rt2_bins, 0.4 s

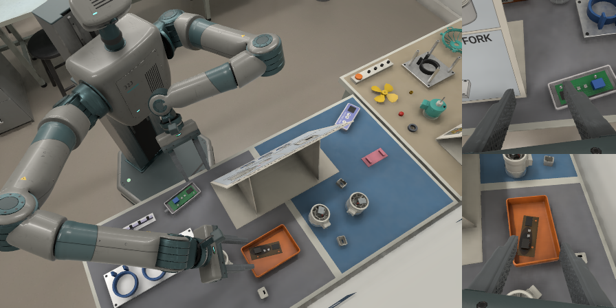R 743 -254 129, 42 48 -77, 75 -66 0, 60. L 452 -126 87, 56 -22 -80, -38 -93 -1, 68. Base. Camera 848 -401 1029, -32 37 -87, 80 60 -4

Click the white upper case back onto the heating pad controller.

0 128 128 128 128 128 128 136 147 199 136 132 138 96 120 128 128 128
